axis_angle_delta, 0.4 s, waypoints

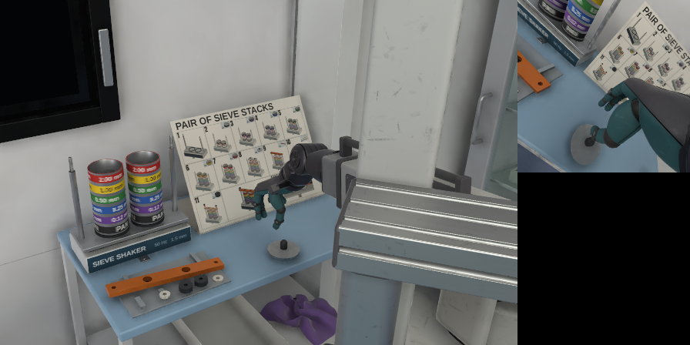R 464 469 95, 0 1 -100, 56 83 1, 40, tips 15 19 122, 24 74 123, 6 75 123, -9 32 78, -19 32 71. Base. Camera -677 154 814, 86 26 -45, 30 -96 2

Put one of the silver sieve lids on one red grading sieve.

position: 0.8 -4.0 -3.5; rotation: -0.74 0.20 0.65 0.7; gripper: 4.0; thumb: 0.0 0.0 0.0; index: 0.0 0.0 0.0; middle: 0.0 0.1 0.0; ring: 0.0 0.0 0.0; little: 0.1 0.0 0.0
base: 0.0 0.0 0.0
